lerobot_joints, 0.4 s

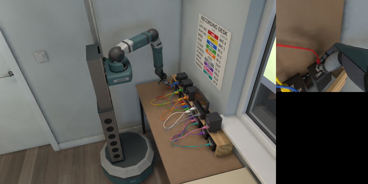R joints -26 77 100 -31 -93, 537 194 45, 68 -34 -65, -8 85 -52, 1, tips 15 36 124, 16 59 126, 7 45 63. Torso joints 804. Base. Camera -13 -1339 1219, 12 79 -60, 97 -21 -9
{"j1.pos": -26.0, "j2.pos": 77.4, "j3.pos": 99.6, "j4.pos": -30.7, "j5.pos": -92.5, "grip.pos": 1, "thumb_x.pos": 15.3, "thumb_y.pos": 36.4, "thumb_z.pos": 123.7, "index_x.pos": 16.2, "index_y.pos": 59.0, "index_z.pos": 125.7, "middle_x.pos": 6.6, "middle_y.pos": 45.0, "middle_z.pos": 63.2, "t1.pos": 803.6, "forward.pos": 0.0, "left.pos": 0.0, "turn_left.pos": 0.0}

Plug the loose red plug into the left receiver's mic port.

{"j1.pos": -25.6, "j2.pos": 77.4, "j3.pos": 98.6, "j4.pos": -29.7, "j5.pos": -92.4, "grip.pos": 0, "thumb_x.pos": 16.2, "thumb_y.pos": 46.1, "thumb_z.pos": 120.7, "index_x.pos": 17.2, "index_y.pos": 48.5, "index_z.pos": 121.7, "middle_x.pos": 6.6, "middle_y.pos": 45.0, "middle_z.pos": 63.4, "t1.pos": 803.6, "forward.pos": 0.0, "left.pos": 0.0, "turn_left.pos": 0.0}
